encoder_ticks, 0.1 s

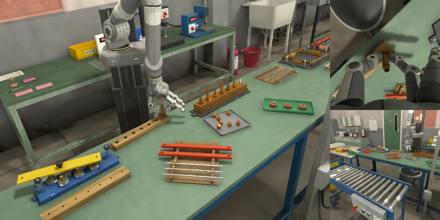R joints -46 41 -10 141 -61 -12 24, 316 202 67, 1 7 -100, 17 98 7, 9, tips 0 -17 175, 30 118 163, 0 15 177, -30 118 163. Torso joints 932. Base. Camera 1590 191 801, -87 2 -50, 7 99 -9
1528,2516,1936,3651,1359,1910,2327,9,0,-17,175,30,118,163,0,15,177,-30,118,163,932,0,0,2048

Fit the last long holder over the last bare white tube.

1583,2474,1990,3664,1293,1962,2351,0,0,6,163,30,110,169,0,-19,157,-30,110,169,932,0,0,2048
